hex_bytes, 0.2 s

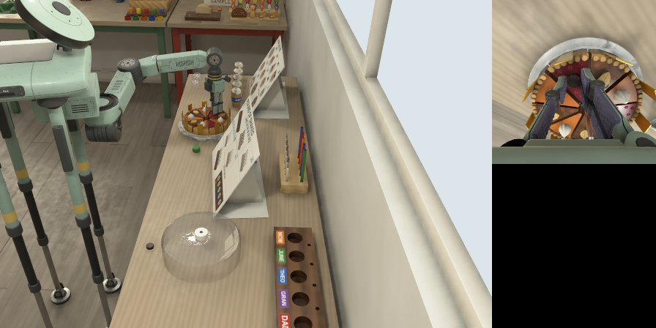R -122 975 1867, 0 100 0, 62 0 -79, 22. Base. Camera 1045, 1 57 82, 100 -2 0

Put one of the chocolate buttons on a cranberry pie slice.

8007FB81D7FF7FB822B15800800800
